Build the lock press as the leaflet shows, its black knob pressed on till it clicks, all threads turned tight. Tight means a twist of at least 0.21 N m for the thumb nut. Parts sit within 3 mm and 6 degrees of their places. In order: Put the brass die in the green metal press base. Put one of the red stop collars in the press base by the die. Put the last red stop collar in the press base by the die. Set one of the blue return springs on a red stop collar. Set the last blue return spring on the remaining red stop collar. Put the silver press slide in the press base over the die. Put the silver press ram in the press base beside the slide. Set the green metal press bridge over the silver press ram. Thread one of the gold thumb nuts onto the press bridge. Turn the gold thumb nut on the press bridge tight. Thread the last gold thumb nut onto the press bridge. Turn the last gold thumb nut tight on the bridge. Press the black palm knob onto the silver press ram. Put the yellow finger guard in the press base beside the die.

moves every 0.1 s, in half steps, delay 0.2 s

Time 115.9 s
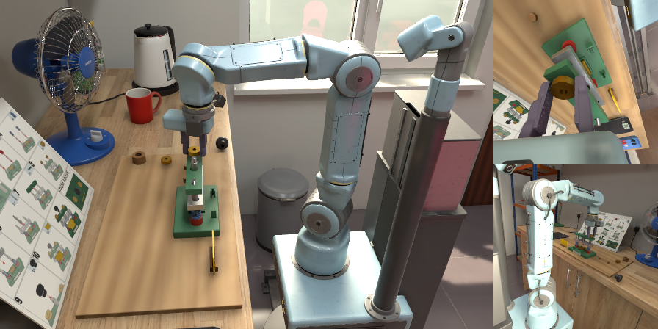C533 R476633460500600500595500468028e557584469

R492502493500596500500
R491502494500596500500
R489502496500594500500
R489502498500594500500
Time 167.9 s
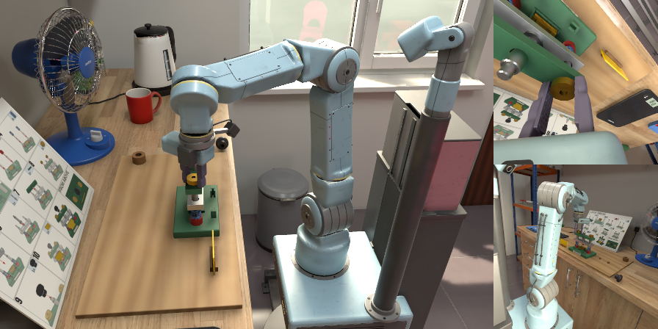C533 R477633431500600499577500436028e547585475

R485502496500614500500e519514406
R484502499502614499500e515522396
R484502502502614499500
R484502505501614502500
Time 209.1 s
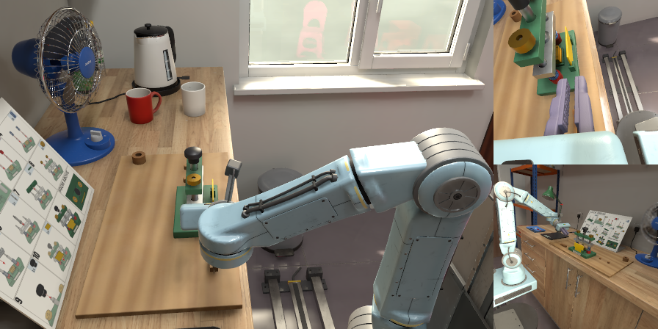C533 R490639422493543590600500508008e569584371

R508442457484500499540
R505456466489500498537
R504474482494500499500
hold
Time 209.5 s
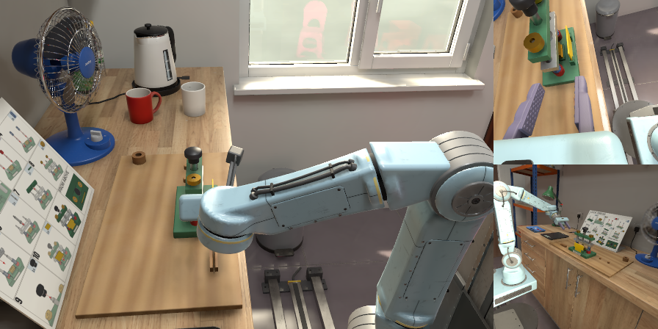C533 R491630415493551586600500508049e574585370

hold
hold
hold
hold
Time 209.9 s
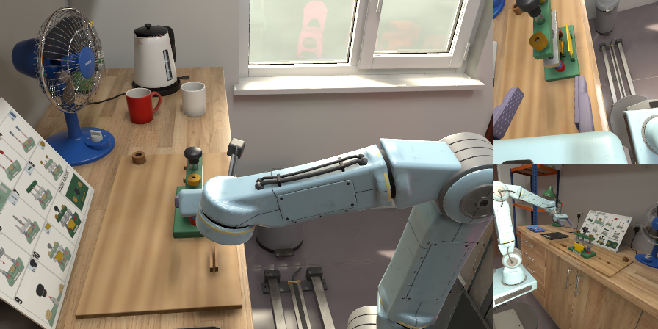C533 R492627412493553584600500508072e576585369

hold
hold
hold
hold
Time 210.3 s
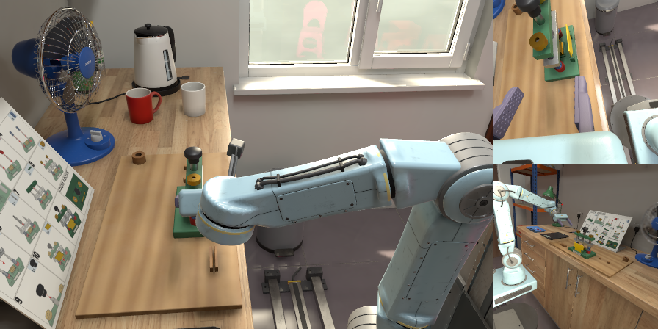C533 R492627413494553585600500508072e576585369

hold
hold
hold
hold
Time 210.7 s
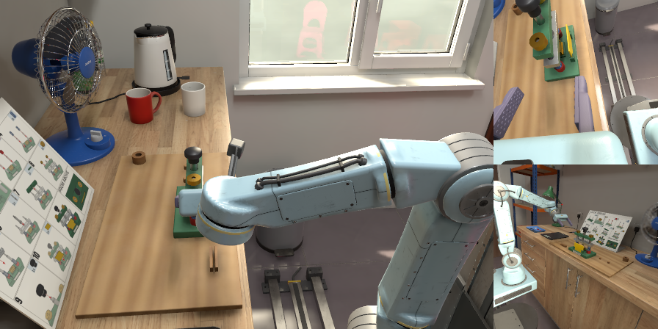C533 R492627413494553585600500508072e576585369

done
